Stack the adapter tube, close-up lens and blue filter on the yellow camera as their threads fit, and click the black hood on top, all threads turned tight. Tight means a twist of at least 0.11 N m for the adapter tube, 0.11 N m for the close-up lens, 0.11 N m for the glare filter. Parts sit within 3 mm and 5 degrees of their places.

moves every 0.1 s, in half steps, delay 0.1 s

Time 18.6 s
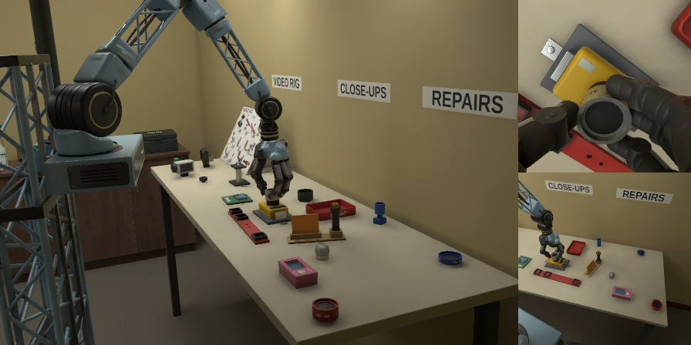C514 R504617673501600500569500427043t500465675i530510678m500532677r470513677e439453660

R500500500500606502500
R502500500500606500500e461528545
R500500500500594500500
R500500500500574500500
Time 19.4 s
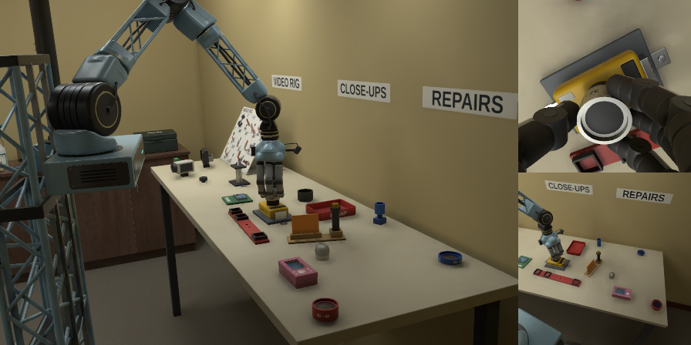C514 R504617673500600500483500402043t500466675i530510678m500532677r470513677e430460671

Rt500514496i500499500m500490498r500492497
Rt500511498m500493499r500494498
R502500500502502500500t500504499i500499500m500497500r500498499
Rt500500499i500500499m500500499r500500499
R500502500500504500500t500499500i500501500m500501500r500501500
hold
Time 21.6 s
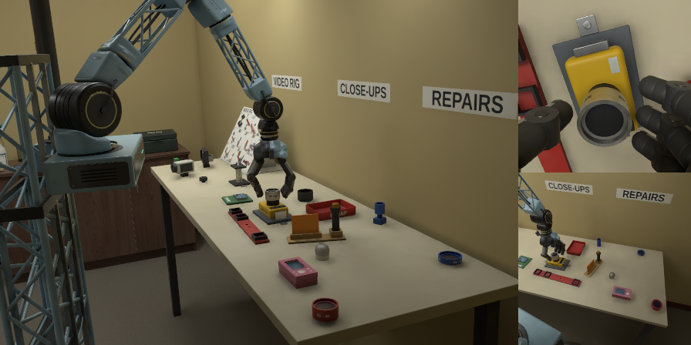C514 R504617674500600500597500523059t500458676i530540678m500540678r470540678e451449647

R498500500500396500500
R498498500500396500500
R500498498502394500500
R500500498502394502500
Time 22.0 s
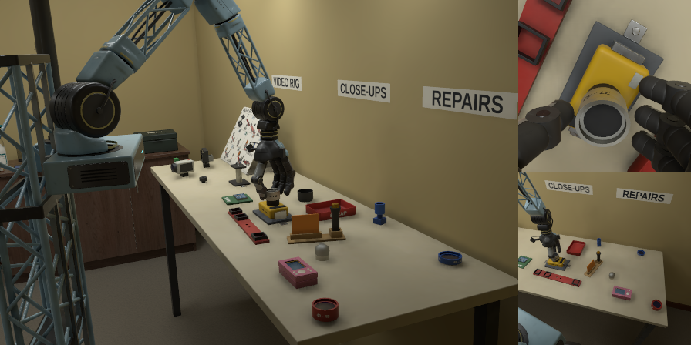C514 R504617673500600499556500583058t500458676i530540678m500540678r470540678e457448639

R500500498500396502500e531500463
R500500498500396500500
R500500500500396500500
R500500498502396500500
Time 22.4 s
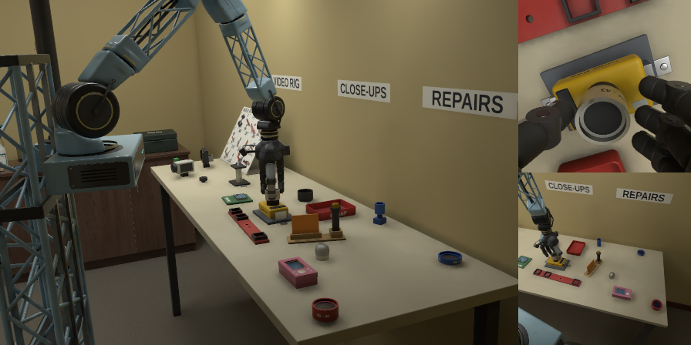C514 R504617673500600500495500600058t500458676i530540678m500540678r470540678e462448634

R502500498502396500500
R500500498500394500500
R500500498500394500500
R502500500500400502500
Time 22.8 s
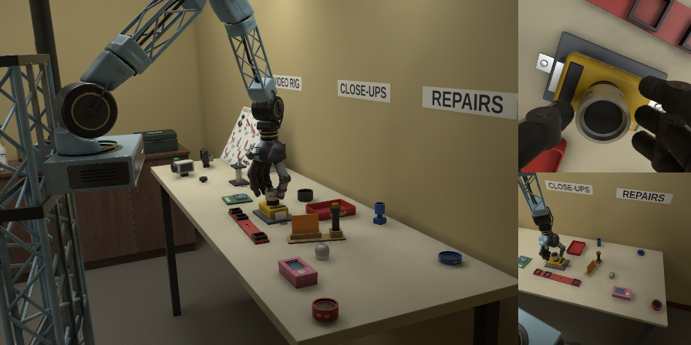C514 R504617673501600500423501564058t500458676i530540678m500540678r470540678e471450623

R502500498500416502500
R502500500500438500500
R500500500502466500500
hold
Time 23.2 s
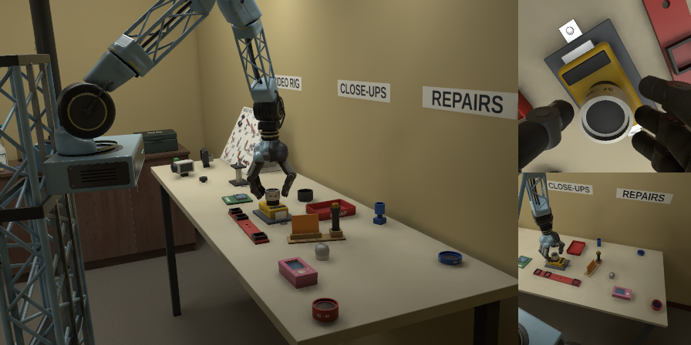C514 R505617673500600500402500519058t500458676i530540678m500540678r470540678e475452617

hold
hold
hold
Rt500504500i500496500m500496500r500497501
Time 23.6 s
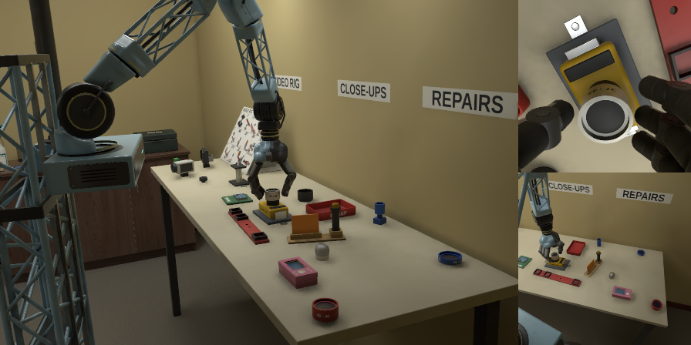C514 R504618673500600500401500513058t500458676i530540678m500540678r470540678e476452616

R500500500500502500500t500507500i500493500m500493500r500494501
R498498500500504500500t500510500i500490500m500490500r500490500
R498498500500508500500t500511500i500489500m500490500r500489500
R500500500500522500500t500502500i500495500m500500499r500494500e486494518
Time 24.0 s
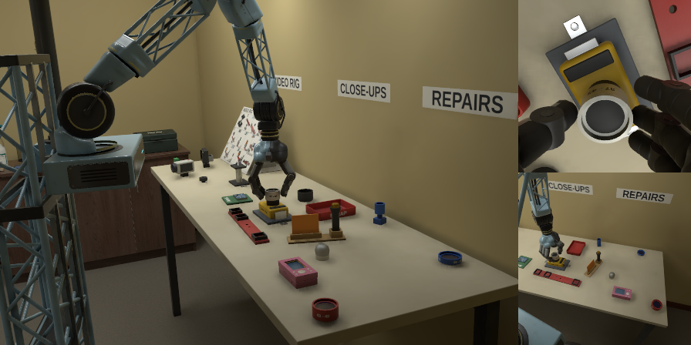C514 R504617673500600500401500515048t500463676i530534678m500534678r470535678e476452616

R500500500498542500500t500500499i500496500m500501499r500495500
R498500500498570500500t500505499i500500499m500496499r500500499
R498500500500592500500t500509498i500498499m500493499r500498499
R500500498500602500500t500513497i500497499m500492499r500497499
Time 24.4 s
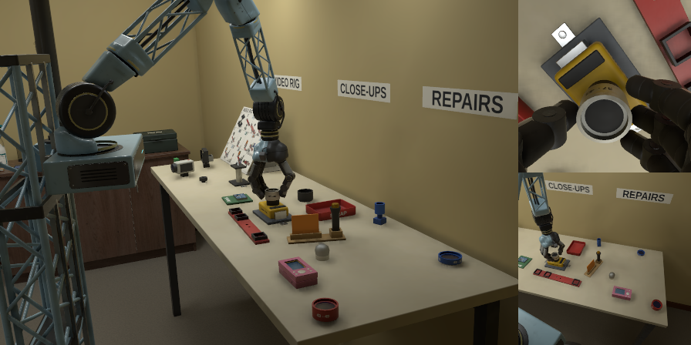C514 R504618673500600500409500541047t500464676i530528678m500534678r470528678e472450621

R498500498500604500500
R498500500498604500500m500491498
R496498500498604500500
R496500500498604500500
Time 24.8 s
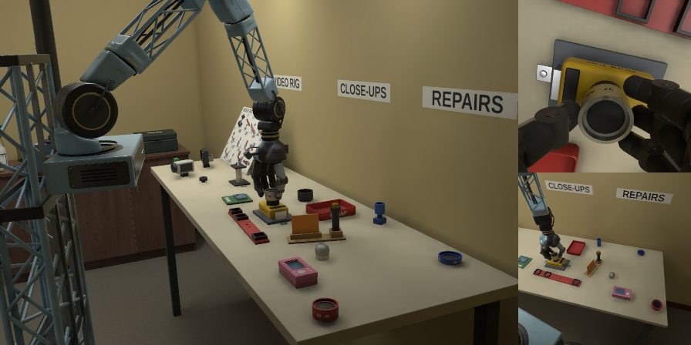C514 R505618673500600500459500591044t500466676i530525677m500534678r470526677e466449628

R496500500498604498500
R496498502498604498500
R498498502500604500500
R498498502500604500500
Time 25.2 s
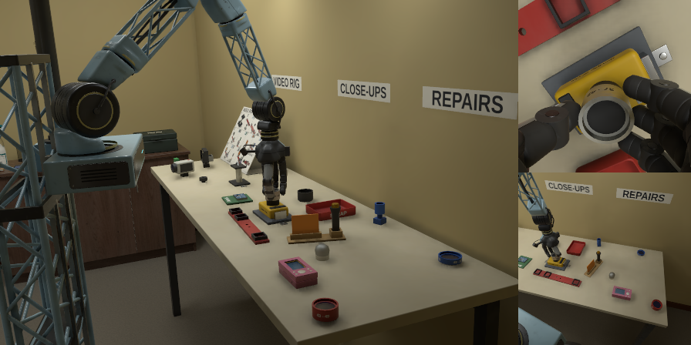C514 R504618672500600500530500595044t500467676i530525677m500534678r470525677e460448637

R498498502498604500500
R498500504498604500500e457506551
R498500504498604500500
R500498502500604500500
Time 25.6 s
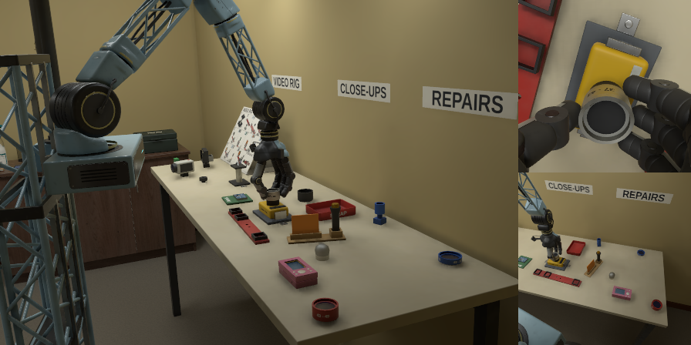C514 R504618673500600500590500543044t500467676i530525677m500534678r470525677e451449647

R500500502500604500500
R500500502500604500500
R500498502498604500500
R502498502498602500500
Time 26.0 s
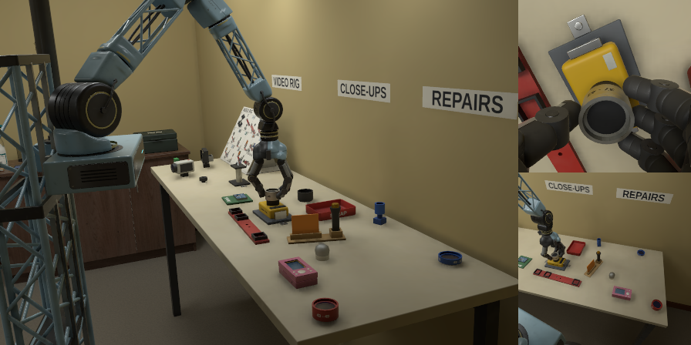C514 R504618673500600500596500472044t500467676i530525677m500535678r470525677e444451655

R502500502500602500500
R502500500500604500500e461522547
R502498500500604500500
R502498500498604500500
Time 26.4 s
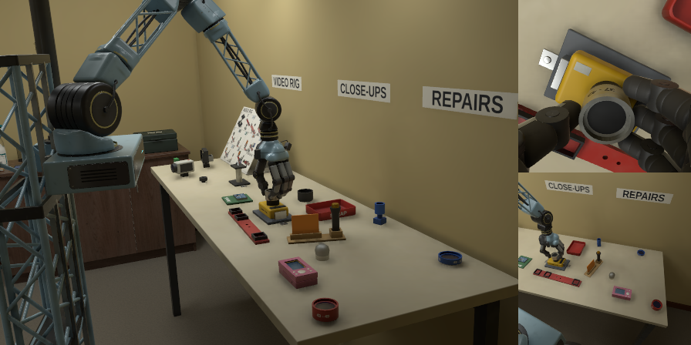C514 R504618673500600500554500416044t500467676i530525677m500535678r470525677e436455664

R502498500500600500500
R502500498500584500500
R502500498500562500500
R500498498500534500500
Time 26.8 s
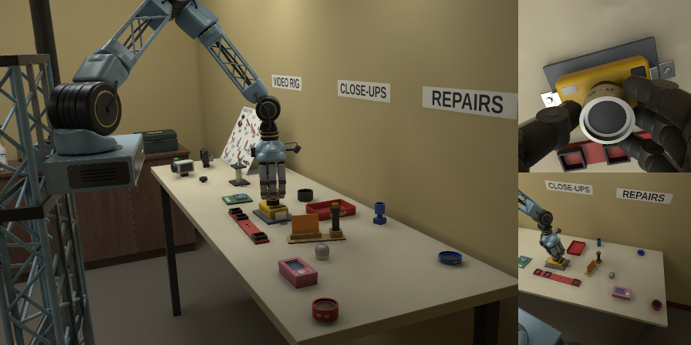C514 R504618673500600500498500400044t500468676i530525677m500535678r470525677e431459669

hold
hold
hold
R500500498500502500500t500504499m500494499
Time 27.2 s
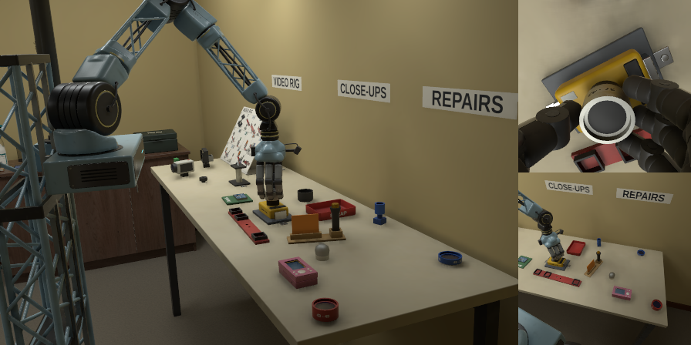C514 R504618673500600500483500401044t500468676i530525677m500535678r470525677e430460671

Rt500499500m500499500
R500498498500502500500i500501500m500501500r500501500
R500498498500502500500
R500500500500504500500t500499500i500502500m500501500r500502500
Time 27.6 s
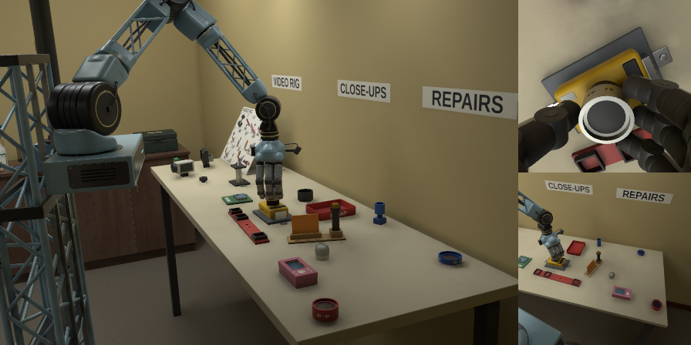C514 R504617673500600500481500402048t500465676i530526677m500536679r470526677e430460671

R500500500500500500500i500502500m500502500r500502500
R500500500500482500500t500495500i500506500m500505500r500506500
R500500498500458500500t500491500i500512501m500507500r500512501e510490488
R500500498500430500500t500493500
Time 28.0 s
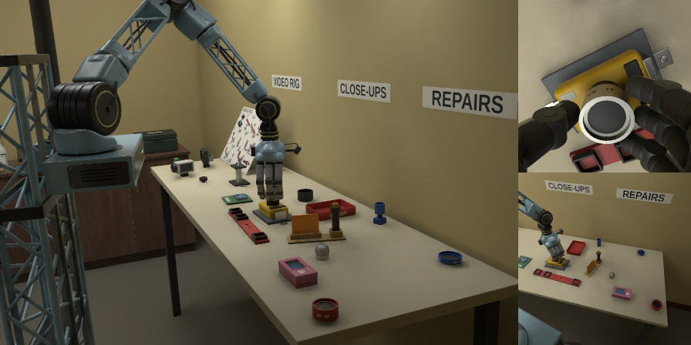C514 R504618673500600500488500401052t500463676i530529677m500539679r470529677e430460671

R498500500502408500500t500496500m500502500
R498498500502396500500i500504500m500499500
R500498498500394500500m500498500r500502500
R500498500500394500500m500497500e533480461
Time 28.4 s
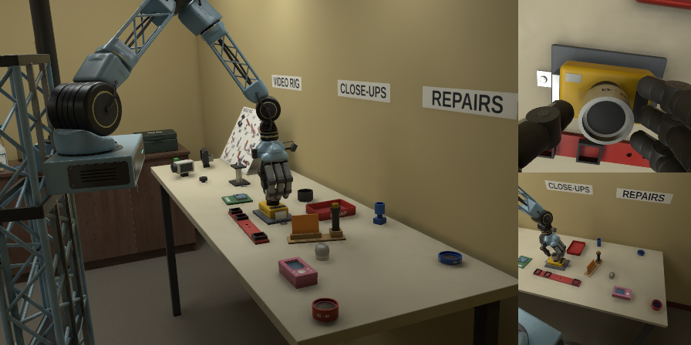C514 R504618673500600500557500418060t500458676i530539678m500542679r470539678e437454662

R500500500500396502500
R498500498500396502500
R500498498502396500500
R498500498502394500500
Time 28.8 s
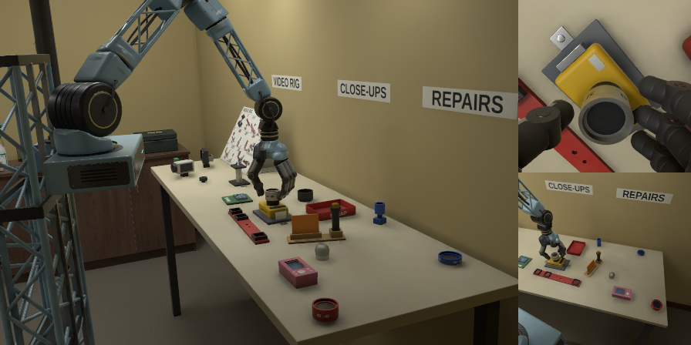C514 R504618673500600500595500469059t500458676i530539678m500540679r470539678e443452656

R500498498500394500500
R500500498500396502500
R500500500500396502500
R502500498500396502500
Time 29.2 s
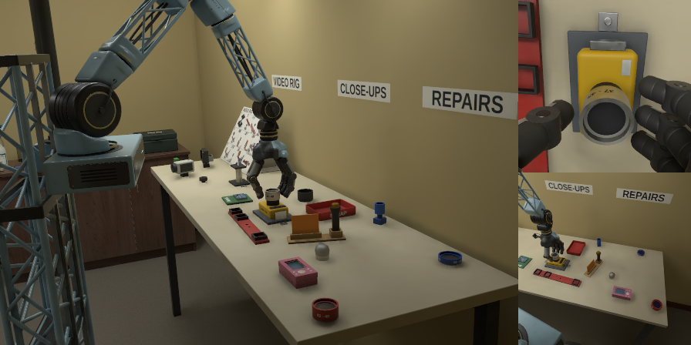C514 R504618673500600500587500549058t500458676i530539678m500540679r470539678e452449645

R500498498500394500500e531496463
R500498500502396500500
R500500500502396500500
R502500498500396502500
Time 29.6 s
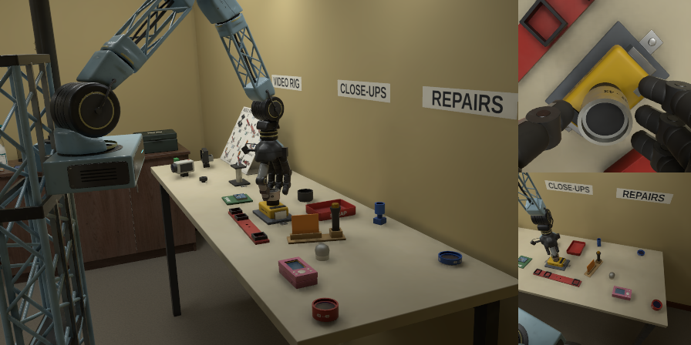C514 R504618673500600500532500595058t500458676i530539678m500540679r470539678e459448637

R502500498500394502500
R502500500500396500500
R500500500502396500500e529504461
R498500500502396500500
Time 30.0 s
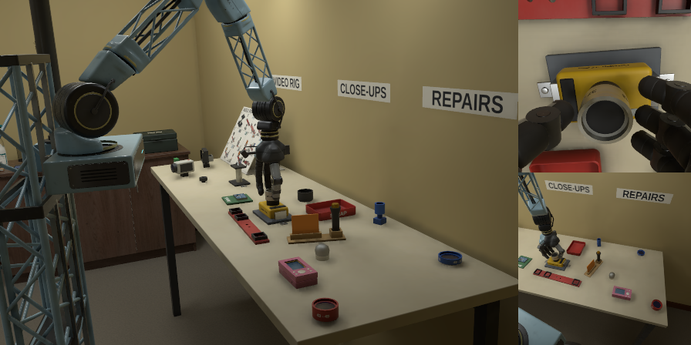C514 R504618673500600500460500592058t500458676i530539678m500540679r470539678e466449629

R500500500500396502500
R502500500500396500500
R502500500500398500500
R498500500500414500500
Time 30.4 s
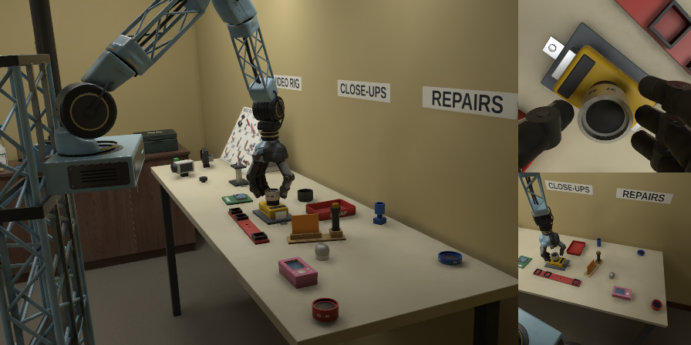C514 R504618673500600500409501542058t500458676i530539678m500540679r470539678e472450621

R500498500502438502500
R500500500502466502500
R500500500500488500500
hold
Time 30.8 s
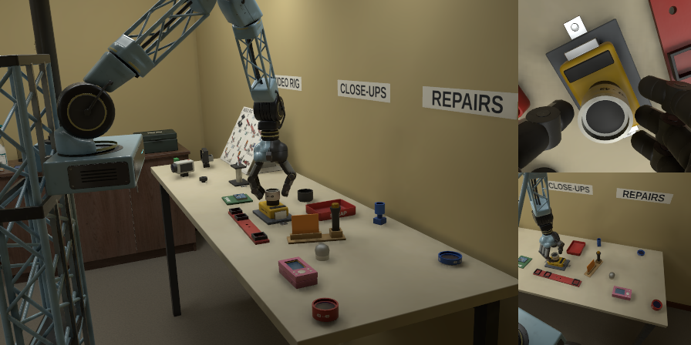C514 R504618673500600500401500513058t500458676i530539678m500540679r470539678e476452617

hold
hold
R500500498500502500500t500504500i500497500m500496500r500496500
R500500500500504500500t500507500i500493500m500492500r500493500
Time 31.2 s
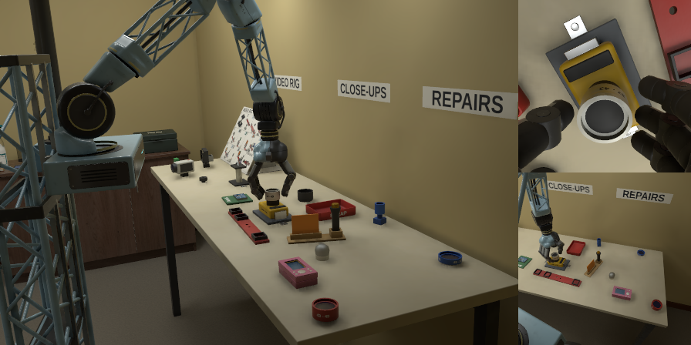C514 R504618673500600500401500514058t500459676i530539678m500540679r470539678e475452617

Rt500511500i500490500m500489500r500490500
R500500500500506500500t500504500i500498500m500498500r500498500
R500500498500522500500t500503499i500499500m500498499r500499500
R500500498500544500500t500506498i500500499m500496498r500499499
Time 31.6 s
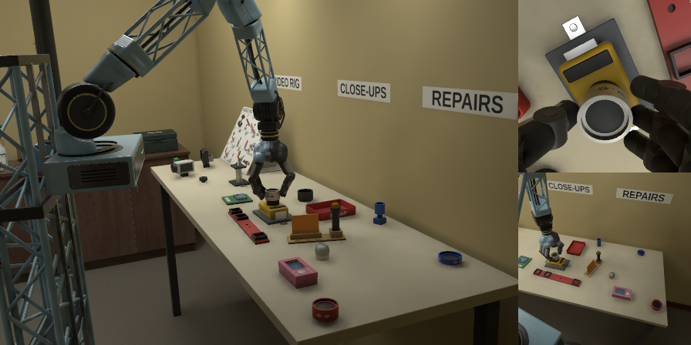C514 R504618673500600500402500517047t500464676i530533678m500534679r470532678e475452617

R500500498500570500500t500509497i500497499m500494498r500496499
R498498500500592500500
R498498500500602500500t500509498i500496500m500493499r500496500e463488547
R498498500500604500500t500509498m500492499
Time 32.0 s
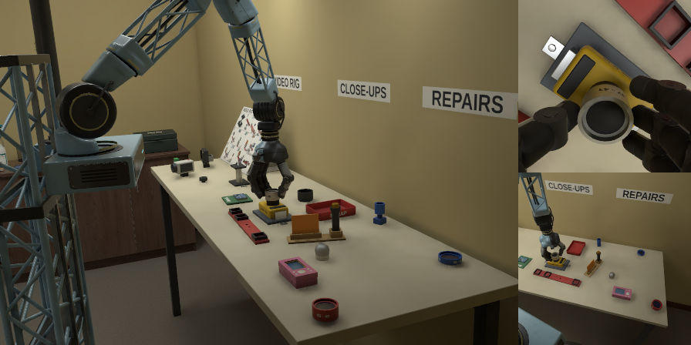C514 R504618673500600500429500571045t500466675i530530677m500534678r470529677e470450624

R498498500498604500500r500498500
R498498500498604500500t500510498i500498500m500491499r500498500
R498498502498604500500m500491498
R496498502500604498500
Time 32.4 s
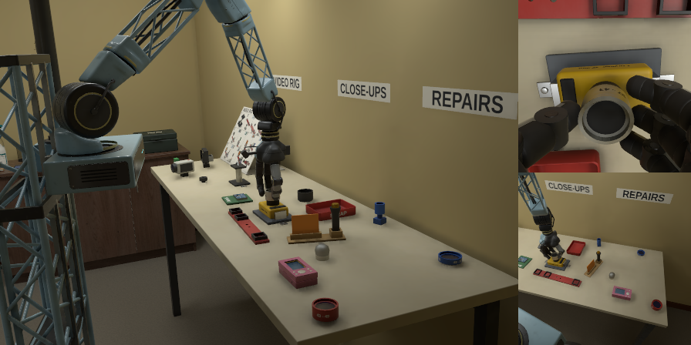C514 R504618673499600500494500600044t500466676i530528677m500534678r470527677e463448633

R498498502498604498500
R498498502498604500500
R498500502500604500500
R498498502500604500500
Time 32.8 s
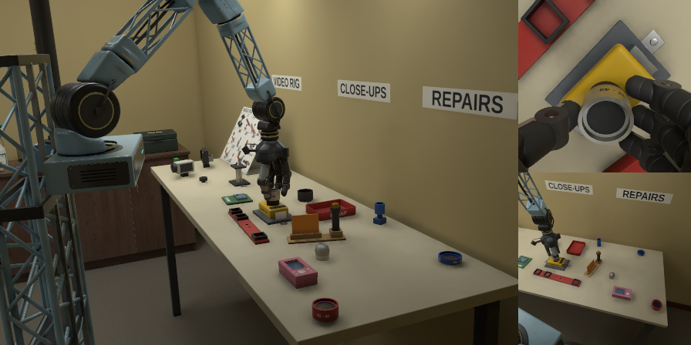C514 R504618673500600500562500579044t500466676i530527677m500534678r470526677e457448640

R498498502498604500500
R500500502498604500500e457508551
R500498502498604500500
R500498502500604500500
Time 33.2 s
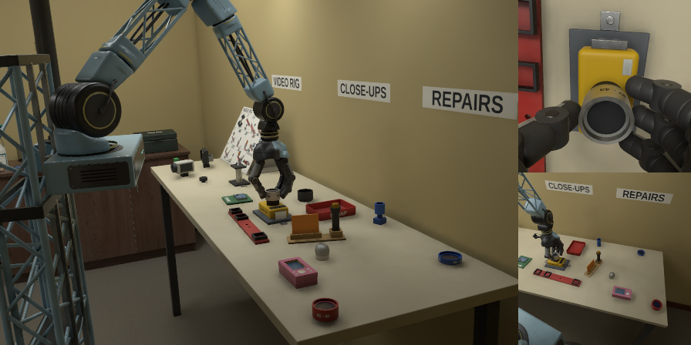C514 R504618673500600500598500517044t500467676i530527677m500535678r470526677e449450649

R500500502500604500500
R500498502498604500500
R500498502498604500500
R502500500498604500500
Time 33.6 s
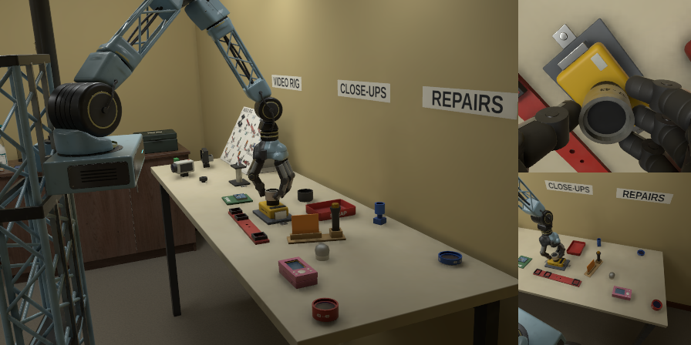C514 R504618673500600500589500455044t500467676i530527677m500535678r470526677e444451655

R502500500500604498500t500509498i500499500m500488498r500499500
R502500500500604498500e459524545
R502500498500604500500
R502500498500600500500
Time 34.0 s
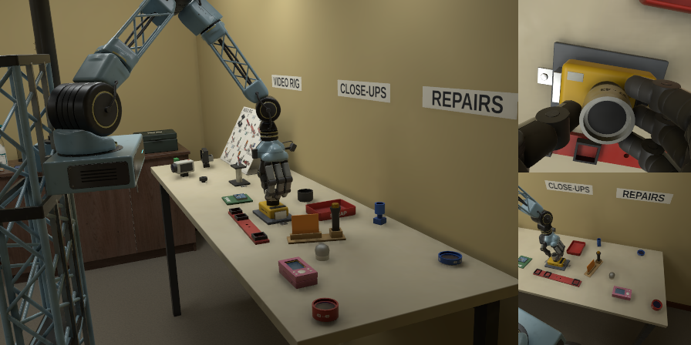C514 R504618673500600500537500407044t500467676i530527677m500535679r470526677e436455664

R502500498500582500500
R500500498500562500500
R500500498500534500500
hold
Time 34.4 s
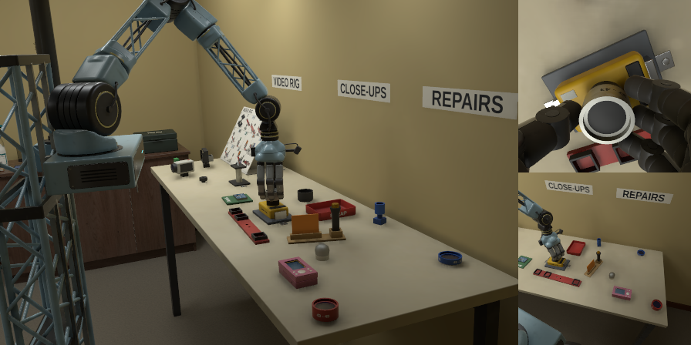C514 R504618673500600500483500401044t500467676i530526677m500535679r470526677e430460671

hold
hold
R500500498500500500500t500505499m500494499
R500500498500502500500t500500499m500499500
R500500498500504500500t500499500i500501500m500501500r500501500
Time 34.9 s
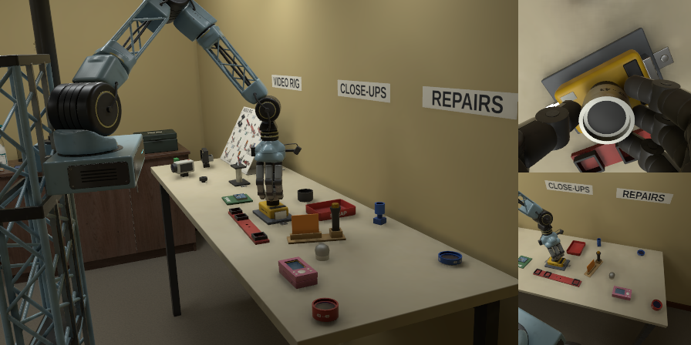C514 R504618673500600500482500402045t500466676i530526677m500535679r470526677e430460671

R500500500500504500500
R500500500500504500500t500499500i500502500m500501500r500502500
R500500500500500500500i500502500m500502500r500502500
R500500500500482500500t500495500i500506500m500505500r500506500e502498498
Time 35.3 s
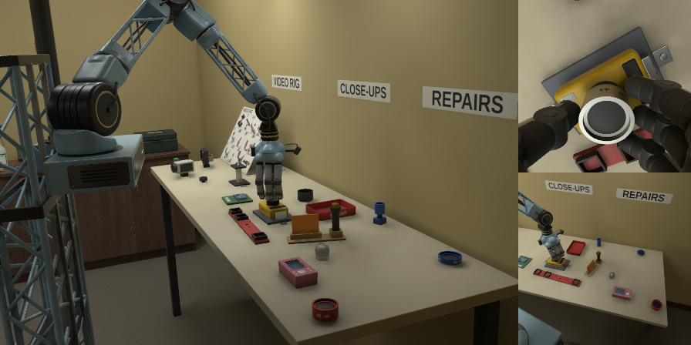C514 R504618673500600500480500402049t500465676i530528677m500537679r470527677e429460671

R500498500500458500500t500491500i500510501m500507500r500512501
R498498500500428500500t500493500i500510501m500505500
R498498498500408500500t500496500m500501500
R500500498500396500500t500499500m500498499
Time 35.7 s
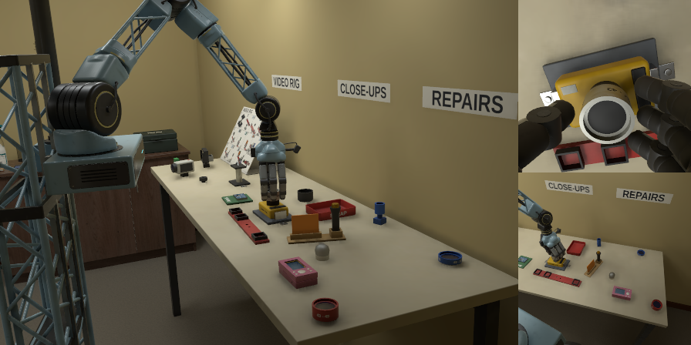C514 R504618673500600500515500401061t500458676i530537678m500542679r470537678e431458669

R500500498500394502500e537478461
R500500500500394502500i500501500
R498500500500396502500m500499500
R498498500502396500500
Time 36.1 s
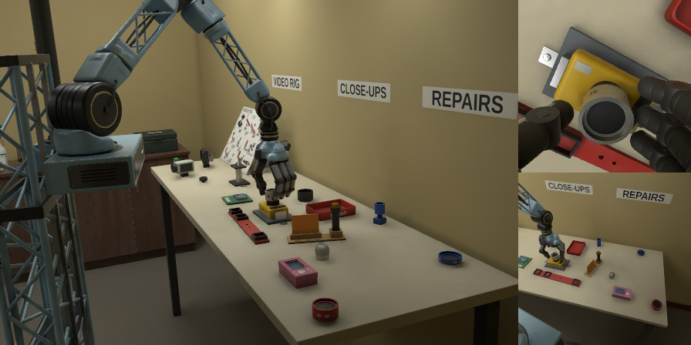C514 R504618673500600499583500444059t500458676i530539678m500540678r470539678e441453659

R500498498502396500500
R500500496502394500500r500501500
R500500498500394502500
R500498500500396502500
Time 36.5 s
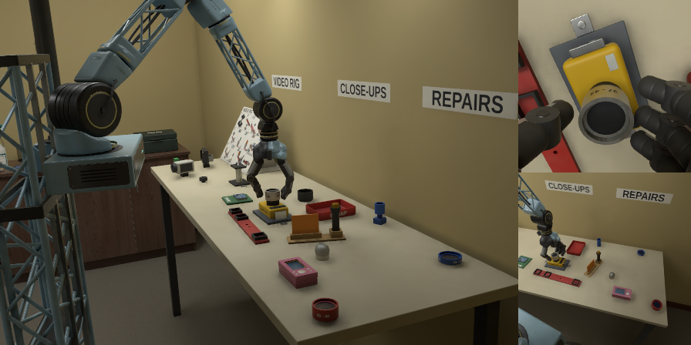C514 R504618673500600500600500505058t500458676i530539678m500540678r470539678e447450652

R500498500500396500500e531494463
R500500498502396500500
R500500498500394502500
R502500498500396502500
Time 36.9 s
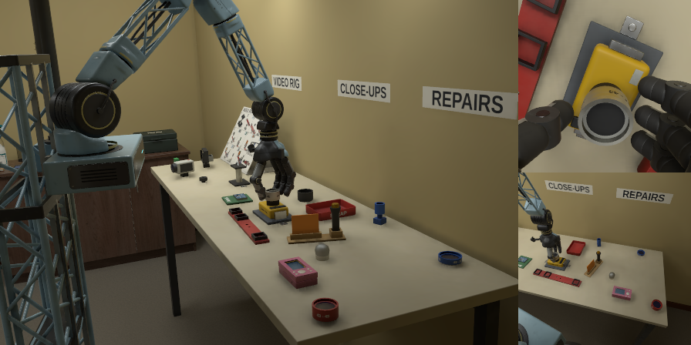C514 R504618673500600500571500571058t500458676i530539678m500540678r470539678e453449644

R502500500500396500500
R500500498502396500500
R500498498502394500500e531500461
R502498498500396502500
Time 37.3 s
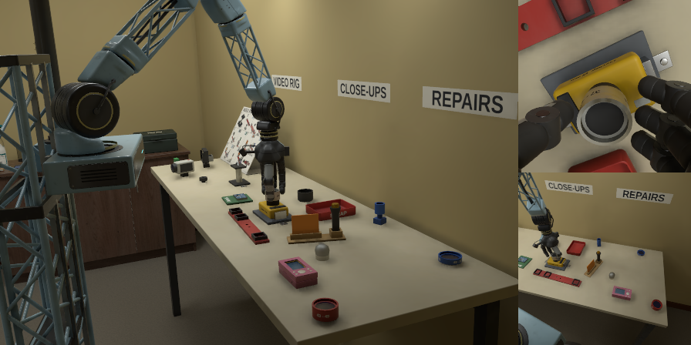C514 R504618673500600500505500600058t500458676i530539678m500540678r470539678e461448635

R500500502500396500500
R500500502500396500500
R500500500502394500500
R502500500500396502500
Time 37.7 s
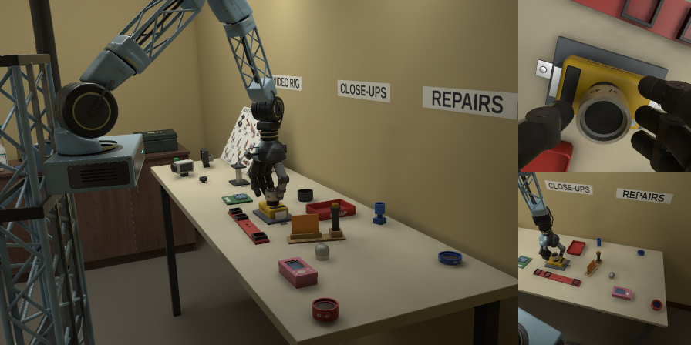C514 R504618673500600500437501577058t500458676i530539678m500540678r470539678e467449628

R502502500500400502500
R500500500500416500500
R500498500502438500500
R498498500502466500500
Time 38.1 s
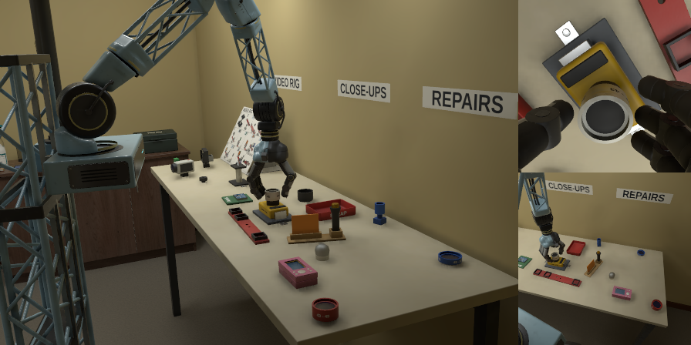C514 R504618673500600500402500519058t500458676i530539678m500540678r470539678e475451618

hold
hold
hold
R500500498
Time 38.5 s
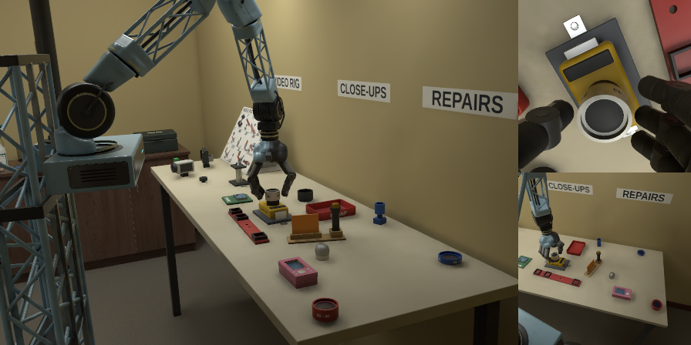C514 R504618673500600500401500514058t500458676i530539678m500540678r470539678e475452617

hold
Rt500502500i500498500m500498500r500498500
Rt500505500i500495500m500495500r500494500
R500500500500502500500t500509500i500491500m500492500r500491500
R500500500500504500500t500511500i500489500m500489500r500489500
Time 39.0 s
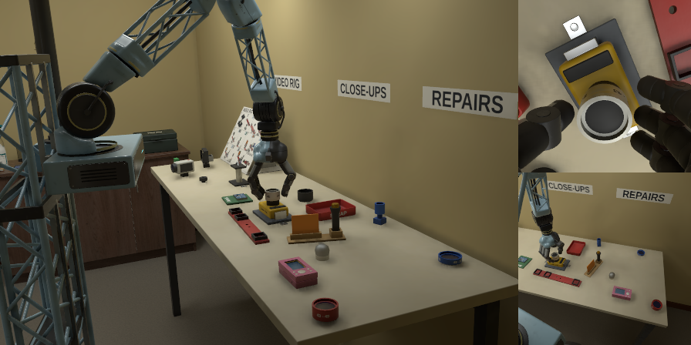C514 R504618673500600500401500514053t500460676i530537678m500537678r470536678e475452617

R500500500500506500500t500512500i500488500m500488500r500489500
R500500500500522500500t500502499i500500499m500499499r500500499
R500500500500544500500t500508497i500500499m500496498r500500499
R498500500498570500500t500514495i500499498m500492497r500498498
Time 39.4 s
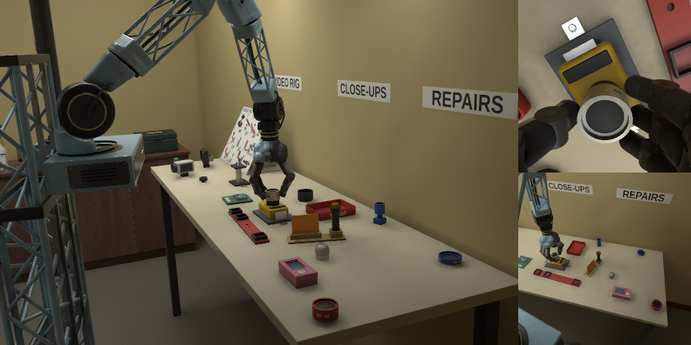C514 R504618673500600500402500521045t500465677i530526678m500534679r470527678e475451618

R498500500498590500500t500515495i500496498r500495498
R498500500500602500500t500517496i500494499m500488498r500493499e461488547
R496498500500606500500
R496498500498606500500t500516496
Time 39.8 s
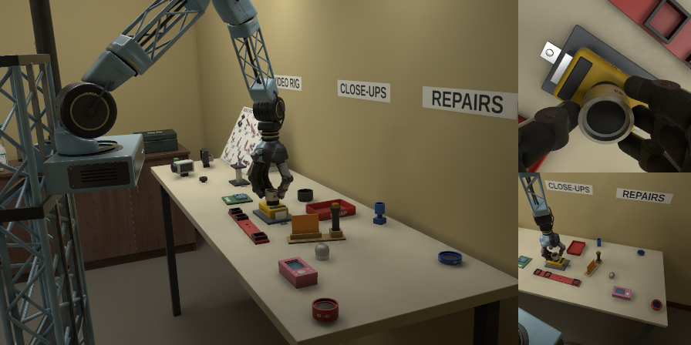C514 R505618673500600500429500570044t500467675i530525676m500534678r470524676e470450625

R496500502498604500500i500498500m500486497
R496500502498604498500
R496498502498604498500
R498498504498606500500
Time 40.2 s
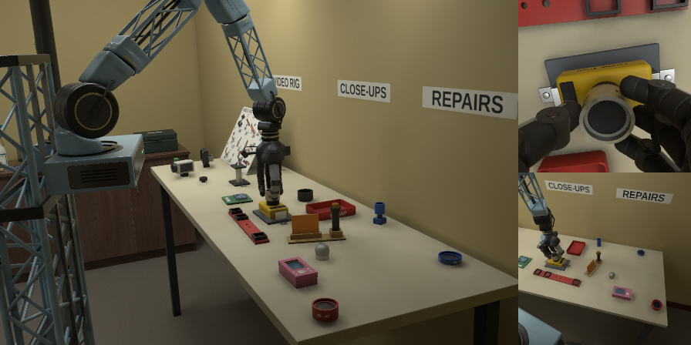C514 R504618672500600500503500600044t500468676i530522676m500535678r470521676e461448635

R498500504500606500500
R498500504500604500500
R498498504498604500500
R500500504498604500500
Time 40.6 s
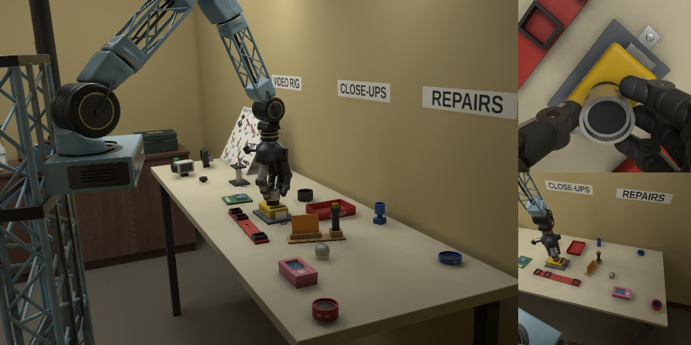C514 R504618672500600501569500573044t500468676i530522676m500535678r470521676e455449642

R500500504498604500500e457508553
R500498504498604500500
R500500504498606500500
R502500502498606500500
